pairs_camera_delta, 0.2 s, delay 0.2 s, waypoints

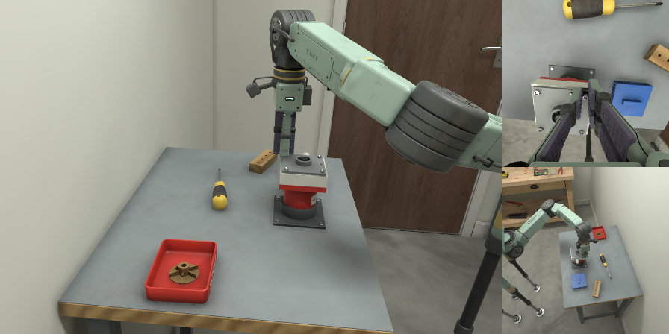R 72 -42 874, -3 90 43, -1 -43 90, 8. Base. Camera 473, 4 -90 -43

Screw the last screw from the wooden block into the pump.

position x=+2 y=-2 z=+5 rotation rx=-1.5 ry=+49.9 rz=+23.9 grip=-2 | base forward=+0 left=+0 turn_left=+0.0
